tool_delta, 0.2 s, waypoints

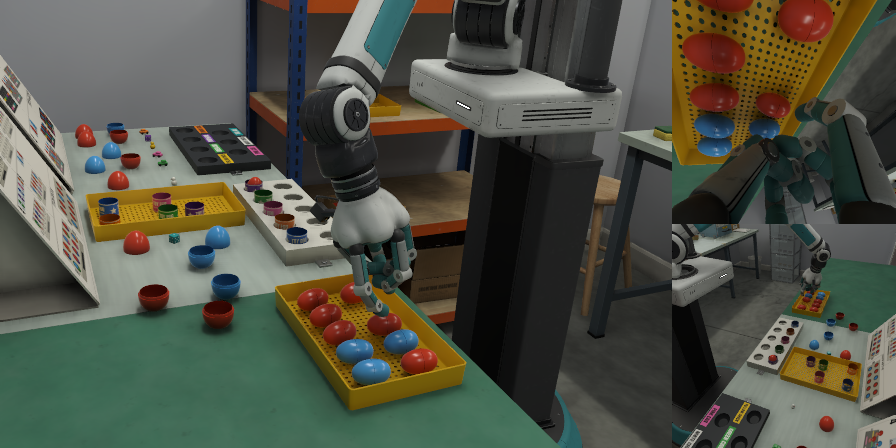R 98 457 847, 35 93 -7, 91 -36 -19, 20, tips 0 29 98, 31 -10 147, 5 -12 115, -6 -11 115, -31 -10 147. Camera 527, 2 39 92, 100 -5 0

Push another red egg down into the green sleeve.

R501491519500500500502t500499502i500500500m487499487r513498488l500500500
